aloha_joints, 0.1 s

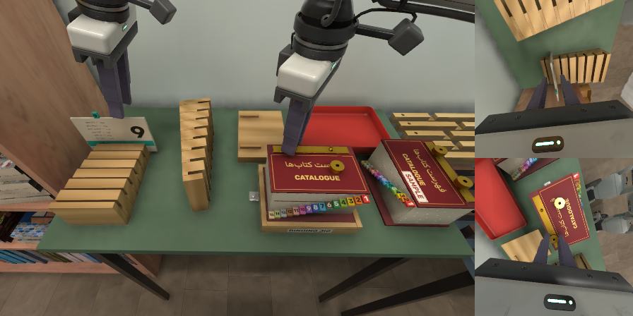R joints 106 30 -90 101 -75 94 -166, 431 -99 129, 0 0 -100, -84 54 0, 21. L joints 117 30 -108 84 103 -100 -41, 512 230 151, 1 26 -97, -100 1 -1, 34. Torso joints 256. Base. Head 0 50. Camera 147 0 421, 64 0 -77, 0 -100 0
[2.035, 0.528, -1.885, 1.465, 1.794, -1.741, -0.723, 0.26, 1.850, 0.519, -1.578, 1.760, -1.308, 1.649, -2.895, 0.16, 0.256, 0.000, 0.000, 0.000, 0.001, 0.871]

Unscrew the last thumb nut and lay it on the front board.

[2.036, 0.529, -1.885, 1.466, 1.795, -1.742, -0.722, 0.26, 1.850, 0.520, -1.577, 1.763, -1.307, 1.649, -2.895, 0.00, 0.256, 0.000, 0.000, 0.000, 0.000, 0.871]
